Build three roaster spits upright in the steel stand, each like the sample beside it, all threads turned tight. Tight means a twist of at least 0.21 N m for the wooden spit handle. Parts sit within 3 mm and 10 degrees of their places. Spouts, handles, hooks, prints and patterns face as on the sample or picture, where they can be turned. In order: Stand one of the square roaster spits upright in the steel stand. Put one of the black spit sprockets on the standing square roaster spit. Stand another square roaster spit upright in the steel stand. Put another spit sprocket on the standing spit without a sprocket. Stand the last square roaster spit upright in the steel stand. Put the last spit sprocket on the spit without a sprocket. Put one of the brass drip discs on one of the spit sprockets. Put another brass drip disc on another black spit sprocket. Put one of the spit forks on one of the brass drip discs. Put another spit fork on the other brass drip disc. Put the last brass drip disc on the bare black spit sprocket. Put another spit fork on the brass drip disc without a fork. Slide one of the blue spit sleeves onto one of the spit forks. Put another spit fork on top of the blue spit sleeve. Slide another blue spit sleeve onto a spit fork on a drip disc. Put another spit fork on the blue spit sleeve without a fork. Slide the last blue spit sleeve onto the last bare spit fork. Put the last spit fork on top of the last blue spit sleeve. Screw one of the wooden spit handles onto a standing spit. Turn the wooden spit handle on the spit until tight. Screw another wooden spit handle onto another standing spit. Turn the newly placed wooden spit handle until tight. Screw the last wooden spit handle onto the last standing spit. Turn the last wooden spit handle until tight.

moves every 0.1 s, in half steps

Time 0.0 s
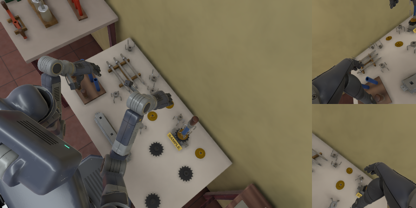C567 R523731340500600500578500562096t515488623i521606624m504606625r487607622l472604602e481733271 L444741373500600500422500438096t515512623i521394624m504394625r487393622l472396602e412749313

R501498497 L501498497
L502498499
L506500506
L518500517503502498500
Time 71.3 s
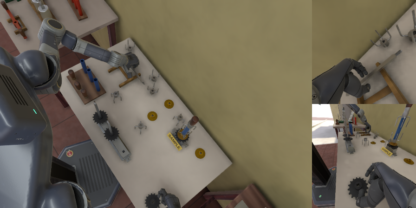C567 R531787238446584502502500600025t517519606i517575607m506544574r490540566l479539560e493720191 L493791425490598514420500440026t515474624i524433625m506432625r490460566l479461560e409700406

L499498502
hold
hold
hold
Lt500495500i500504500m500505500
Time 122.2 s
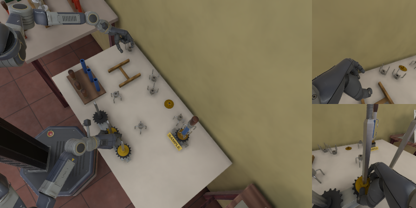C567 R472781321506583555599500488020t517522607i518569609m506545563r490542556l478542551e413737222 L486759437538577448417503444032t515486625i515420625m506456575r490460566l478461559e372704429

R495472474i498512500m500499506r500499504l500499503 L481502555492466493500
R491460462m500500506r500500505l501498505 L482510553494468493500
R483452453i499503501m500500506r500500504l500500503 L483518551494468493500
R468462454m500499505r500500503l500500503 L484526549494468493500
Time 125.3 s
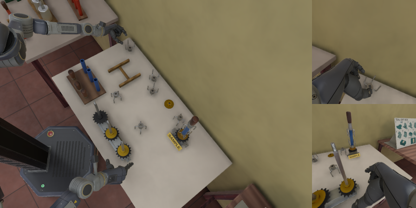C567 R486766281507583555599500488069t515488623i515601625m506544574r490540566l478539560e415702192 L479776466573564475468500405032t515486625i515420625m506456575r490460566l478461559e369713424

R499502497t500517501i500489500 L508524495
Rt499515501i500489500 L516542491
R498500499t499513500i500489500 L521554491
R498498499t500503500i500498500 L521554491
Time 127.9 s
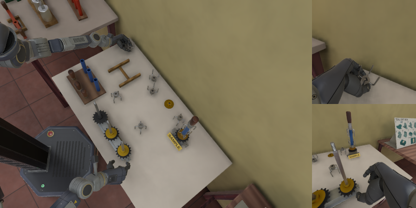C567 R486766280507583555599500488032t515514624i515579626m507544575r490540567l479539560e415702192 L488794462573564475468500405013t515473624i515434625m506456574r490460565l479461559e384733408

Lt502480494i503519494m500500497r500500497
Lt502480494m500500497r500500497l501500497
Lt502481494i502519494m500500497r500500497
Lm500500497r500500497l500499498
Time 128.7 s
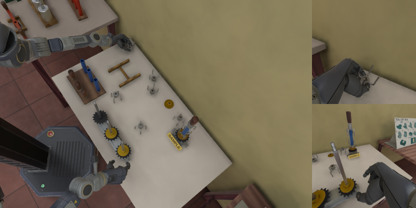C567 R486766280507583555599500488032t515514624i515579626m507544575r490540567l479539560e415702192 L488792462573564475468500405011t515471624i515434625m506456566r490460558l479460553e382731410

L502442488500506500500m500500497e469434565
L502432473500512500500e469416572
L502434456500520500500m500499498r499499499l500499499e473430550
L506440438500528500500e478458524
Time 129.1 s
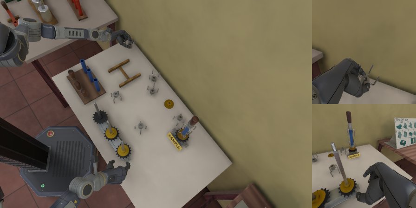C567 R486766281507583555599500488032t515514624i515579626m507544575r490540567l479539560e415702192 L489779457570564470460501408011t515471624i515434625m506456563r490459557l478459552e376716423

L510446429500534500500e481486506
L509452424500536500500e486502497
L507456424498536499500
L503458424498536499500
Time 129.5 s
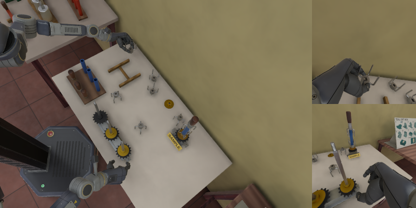C567 R486766280507583555599500488032t515514624i515579626m507544575r490540567l479539560e415702192 L491769440560565452437500422012t515471624i515434625m506455563r490458556l478459551e372714423

L497458424500536500500
L491458426500536500500
L487458427498538499500e494492504
L483460425498538499500e498490506
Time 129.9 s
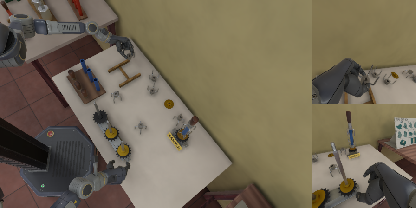C567 R486766280507583555599500488032t515514624i515579626m507544575r490540567l479539560e415702192 L489760423544564437418500443012t515471624i515434625m506455563r490458556l478459551e370713424

L481460426500536500500e498488506
L478458428500536500500e500488506
L476458427498538499500e503488510
L474460428500538500500e507486511
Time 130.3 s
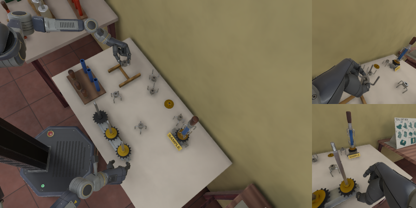C567 R486766280507583555599500488032t515514624i515579626m507544575r490540567l479539560e415702192 L484751407525564427405500468011t515471624i515434625m506455563r490458556l478459551e370710425

L474460428500536500500e509484510
L472458427498536499500e511484511
L470458427498538499500e515484512
L470458427500538500500e519484512
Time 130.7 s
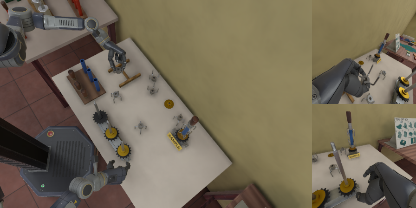C567 R486766280507583555599500488032t515514624i515579626m507544575r490540567l479539560e415702192 L477743390503564423400500495011t515471624i515434625m506455563r490458556l478459551e371707428

L470458427500536500500e524482511
L470460427500536500500e527482512
L470460427500536500500e532484512
L470458427498536499500e536484512
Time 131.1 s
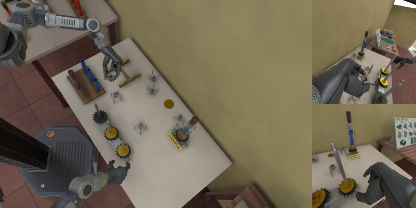C567 R486766280507583555599500488032t515514624i515579626m507544575r490540567l479539560e415702192 L470734374482565426403500523011t515471624i515434625m506455563r490458556l478459551e377703430

L469458424498536499500e543482510
L469460424500536500500e548484508
L468460426500536500500e555484506
L469460424500538500500e560482506
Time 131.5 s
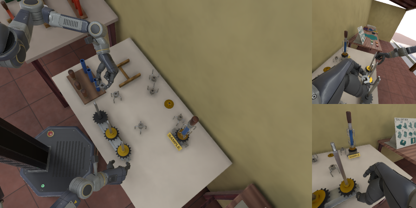C567 R486766280507583555599500488032t515514624i515579626m507544575r490540567l479539560e415702192 L462725358462565434413500549011t515471624i515434625m506455563r490458556l478459551e387699432

L469458424500538500500e566482501
L469458424498536499500e570482496
L471462429498532499500
L472466438499528502500
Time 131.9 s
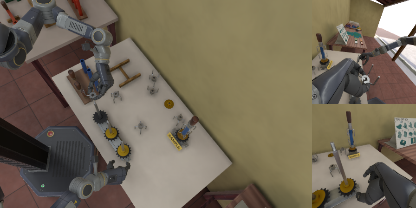C567 R486766280507583555599500488032t515514624i515579626m507544575r490540567l479539560e415702192 L456716342446565446430500571011t515471624i515434625m506455563r490458556l478459551e402695432

L477472448500524500500
L483478461500520500500
L489488479
hold
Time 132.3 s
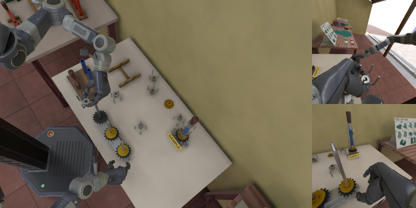C567 R486766280507583555599500488032t515514624i515579626m507544575r490540567l479539560e415702192 L452712334438564455441499581011t515471624i515434625m506455563r490458556l478459551e411693429

L498498499498500499500
hold
hold
B506498500
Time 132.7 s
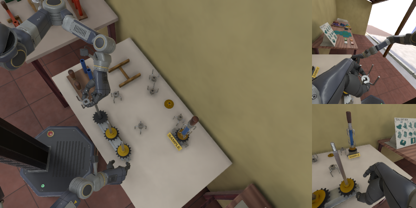C567 R486766280507583555599500488032t515514624i515579626m507544575r490540567l479539560e415702192 L452712334438564455441500581011t515471624i515434625m506455563r490458556l478459551e412693429

B517494500
B529490500
B539487500
B546484500
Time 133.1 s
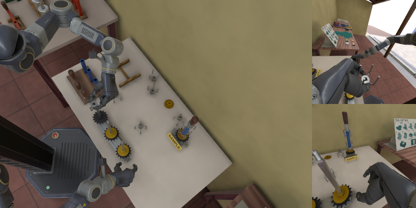C567 R497766277507583555599499488032t515514624i515579626m507544575r490540567l479539560e427702188 L462712330439564454441501581011t515471624i515434625m506455563r490458556l478459551e423693426

B549483500
B548483501
B545485501
B538487500
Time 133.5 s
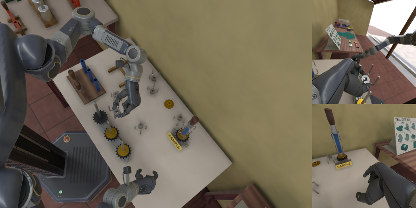C567 R520767270507583555599500488032t515514624i515579626m507544575r490540567l479539560e448702181 L485712323438564455441500581011t515471624i515434625m506455563r490458556l478459551e444693419

R493496502500500500500 B528490500
B516494500
hold
Lt503481495r500499499
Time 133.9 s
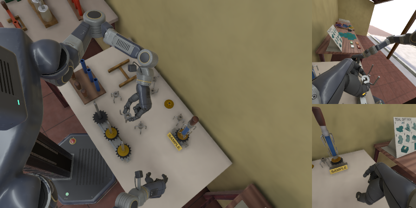C567 R528767267506583555599500488032t515514624i515579626m507544575r490540567l479539560e456702178 L494712320438564455441500581011t515471624i515434625m506455563r490458556l478459551e452693416

hold
L499500502
hold
hold
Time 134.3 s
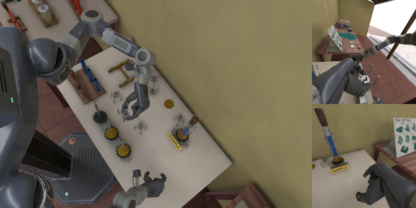C567 R526766268507583555599500488032t515514624i515579626m507544575r490540567l479539560e457702179 L492712321438564454441500581012t515471624i515434625m506455563r490457556l478459551e452693417

hold
hold
hold
hold
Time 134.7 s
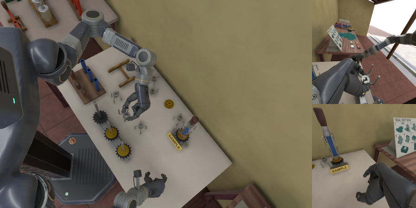C567 R527766268507583555599500488032t515514624i515579626m507544575r490540567l479539560e457702179 L493712321438564454441500581012t515471624i515434625m506455563r490457556l478459551e452693416

L487510499
L475524499
L461536500
L455540500
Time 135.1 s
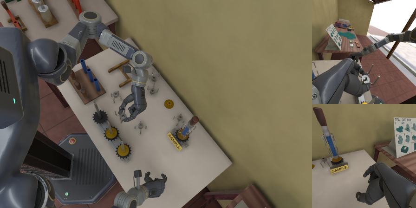C567 R527766268506583555599500488032t515514624i515579626m507544575r490540567l479539560e457702179 L488717321438564455441500581012t516471624i515434625m506455563r490457556l478459551e448697417

L460536500e466516504
L470526499
L485512499
hold
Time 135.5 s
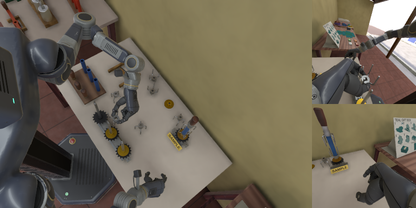C567 R527766268507583555599500488032t515514624i515579626m507544575r490540567l479539560e457702179 L482723321438564454441500581012t516471624i515434625m506455563r490457556l478459551e442700418

hold
hold
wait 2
L497500501
L497500503
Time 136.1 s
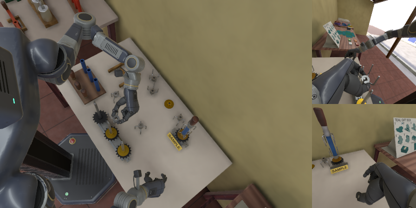C567 R527766268507583555599500488032t515514624i515579626m507544575r490540567l479539560e457702179 L482723321438564455441500581012t516471624i515434625m506455563r490457556l478459551e442700418

hold
hold
hold
L479502499500498500500
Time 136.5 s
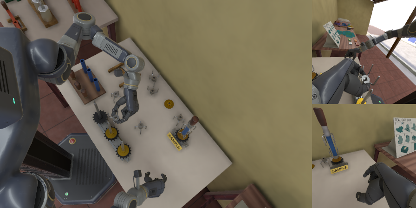C567 R527766268506583555599500488032t515514624i515579626m507544575r490540567l479539560e457702179 L481723321438564454441500580012t516471624i515434625m506455563r490457556l478459551e441700418

L460506498499496497500
L453510499499496497500
L457514501
L474520501498498499500e470506499
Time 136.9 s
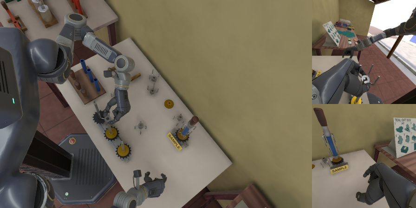C567 R527766268507583555599500488032t515514624i515579626m507544575r490540567l479539560e457702179 L473725321440565453439501579012t516471624i515434625m506455563r490457556l478459551e432702418

L491526501
L498530499
L500532500
L498544499
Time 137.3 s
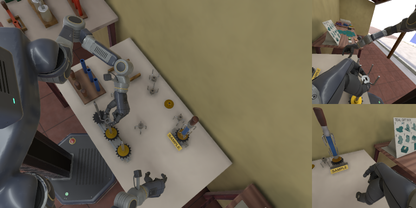C567 R527766268506583555599500488032t515514624i515579626m507544575r490540567l479539560e457702179 L472733321440564452438502579012t516471624i515434625m506455563r490457556l478459551e429705417

L498558499
L498576499e494526487
L497590501e495528485
L497596501
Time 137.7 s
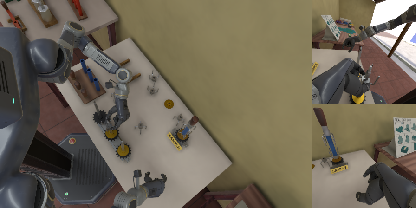C567 R527766268507583555599500488032t515514624i515579626m507544575r490540567l479539560e457702179 L472749321440564452438502579012t516471624i515434625m506455563r490457556l478459551e427711414

L498596499
L498588499
L498576499
L498556499
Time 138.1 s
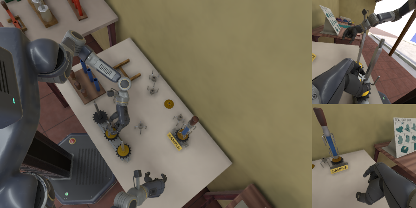C567 R527766268507583555599500488032t515514624i515579626m507544575r490540567l479539560e457702179 L472770321440564452438502579012t516471624i515434625m506455563r490457556l478459551e426719409

L498534499e507508494
L498516499e506500500
Le502498501
hold
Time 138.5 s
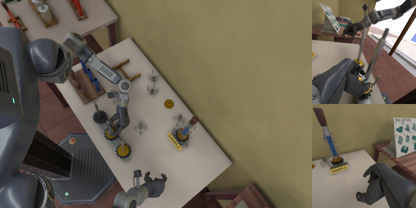C567 R527766268507583555599500488032t515514624i515579626m507544575r490540567l479539560e457702179 L472773321441564452438502579012t516471624i515434625m506455563r490457556l478459551e427720408

hold
Lt501486496i502515496
L497502501t500495499i500505499
Lt500501500i500499500
L498500499t500502500i500498500
Lt500503500i500497500
Lt500504500i500496500
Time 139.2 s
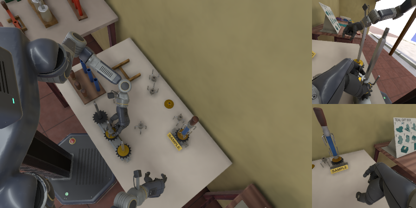C567 R527766268506583555599500488032t515514624i515579626m507544575r490540567l479539560e457702179 L472774320441564452438502579016t516474624i515431625m506455563r490457556l478459551e427720408

Lt499512500i500489500m500501505r500500503l500501504
Lt499514500i500488500m500501506r500501503l500501503
Lm500500506r500502507l501502506
L501498503m500500506r500501503l500500503
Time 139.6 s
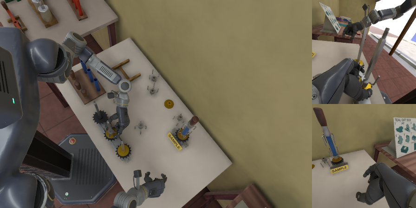C567 R527766268507583555599500488032t515514624i515579626m507544575r490540567l479539560e457702179 L472773320441564452438502579036t515488625i515419625m506456569r490459561l478460556e427720408

L514494514m500500505r500500502l500500503
L531490527r500500502
L542488535m500500502l501500502
L548488542500496500500r500500502
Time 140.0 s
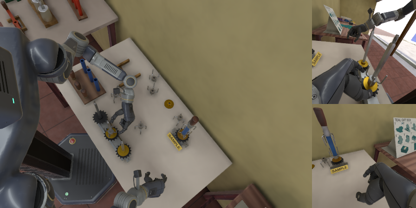C567 R527766268507583555599500488032t515514624i515579626m507544575r490540567l479539560e457702179 L480771327441564451438502578037t515489624i515418625m506456574r490459564l478460558e430720408

L546488554500488500500r500500502
L539488562500478500500l500501501
L533490566500470500500e466488511
L526490566500466500500r500501501
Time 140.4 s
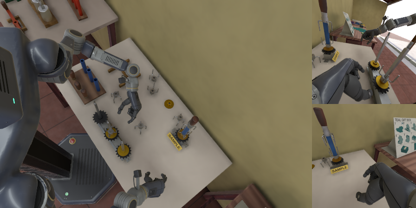C567 R527766268506583555599500488032t515514624i515579626m507544575r490540567l479539560e457702179 L489769340450564441425502566037t515489624i515418625m506456574r490459565l478461559e426718410

L524492567500466500500
L524494567500464500500l501500500
L521494564502464501500
L519494563500464500500e460492498
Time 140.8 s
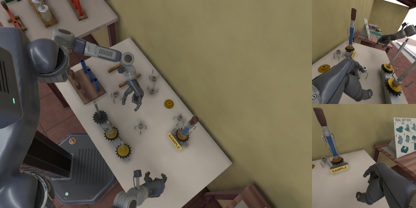C567 R527766268507583555599500488032t515514624i515579626m507544575r490540567l479539560e457702179 L495768354468564430410502543037t515489624i515418625m506456574r490460566l479461560e415717409

L519494563500464500500
L519494563500464500500
L517492562500462500500
L517492562500462500500
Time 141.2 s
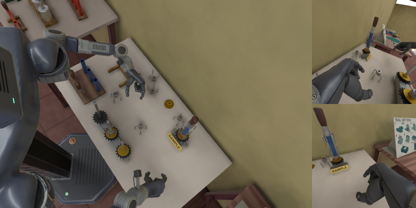C567 R527766268506583555599500488032t515514624i515579626m507544575r490540567l479539560e457702179 L500766368489564424401501515037t515489624i515418625m506456574r490460566l479461560e407716407

L517494562500462500500e471494493
L518494560500462500500e479470511
L518494560500464500500e487448527
L518494560500464500500e492442531
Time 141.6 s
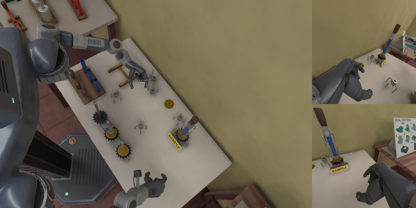C567 R527766268507583555599500488032t515514624i515579626m507544575r490540567l479539560e457702179 L505765382511564424401501487037t515489624i515418625m506456574r490460566l479461560e401710409

L518494560500462500500e493448525
L517494558500462500500e494458517
L515496557500462500500e495464513
L515500555500462500500e498474510
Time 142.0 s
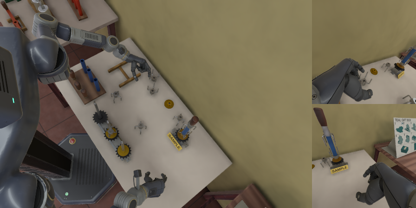C567 R527766268507583555599500488032t515514624i515579626m507544575r490540567l479539560e457702179 L510764396533564430409501458037t515489624i515418625m506456574r490460566l479461560e400701414

L515502551502462501500e500482506
L514504548500462500500e499490504
L513508545500462500500
L513512539500464500500
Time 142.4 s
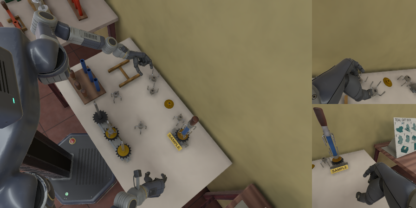C567 R527766268507583555599500488032t515514624i515579626m507544575r490540567l479539560e457702179 L515766407551564442425500434037t515489624i515418625m506456574r490460566l479461560e400698415

L509510527500472500500
L504508517500482500500
L503508510500486500500
L503510510501486503500
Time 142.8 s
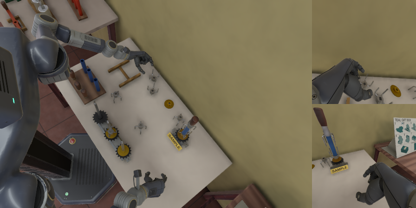C567 R527766268507583555599500488032t515514624i515579626m507544575r490540567l479539560e457702179 L516769411558564450435500424037t515489624i515418625m506456574r490460566l479461560e400701413

L501510509501486503500
L502514511500482500500e507508498
L503524514501474498500e516510502
L503528510501472498500e524508505
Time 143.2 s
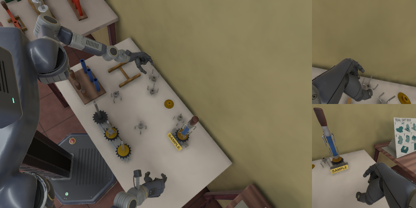C567 R527766268507583555599500488032t515514624i515579626m507544575r490540567l479539560e457702179 L517773415566564460448500414037t515489624i515418625m506456574r490460566l479461560e402703413

L500528504500476500500e522508504
L499520502500486500500e516506502
hold
hold
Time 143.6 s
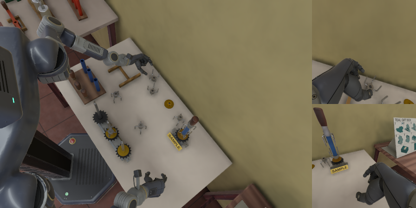C567 R527766268506583555599500488032t515514624i515579626m507544575r490540567l479539560e457702179 L518777415569564466456500410037t515489624i515418625m506456574r490460566l479461560e405704414

hold
hold
L499498497
hold
L499498497
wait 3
Le510490508
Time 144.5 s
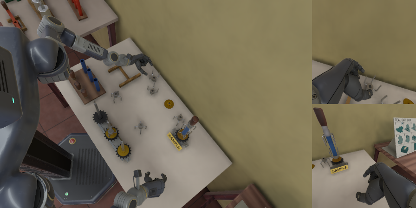C567 R527766268507583555599500488032t515514624i515579626m507544575r490540567l479539560e457702179 L518777415569564466456500410037t515489624i515418625m506456574r490460566l479461560e405704414

Le523472519
Le533460525
Le542458524
Le546452524
